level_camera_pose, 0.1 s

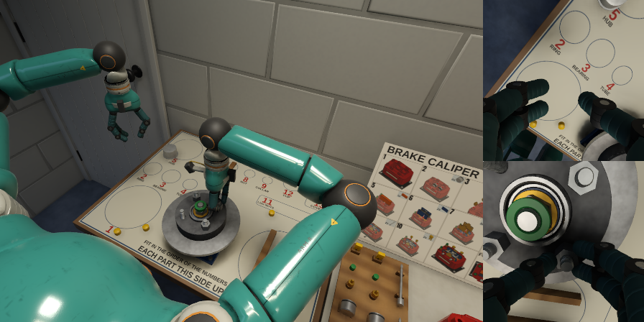R -37 579 461, 1 100 -1, 21 0 98, 13, tips 0 -15 145, 12 17 147, -12 15 146. L -308 498 650, 0 100 0, 97 0 23, 27, tips 0 23 145, 12 -21 146, -12 -22 146. Base. Camera 710, 3 67 74, 100 -5 0
R491645365501600499521500598013t500500500i500500500m500500500 L423624412500600500597500523027t500500500i500500500m500500500 B500500500

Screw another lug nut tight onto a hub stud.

R490645365501600499563500578000t500506498i500493498m500496499 L423625412500600500597500523027i500501500m500501500
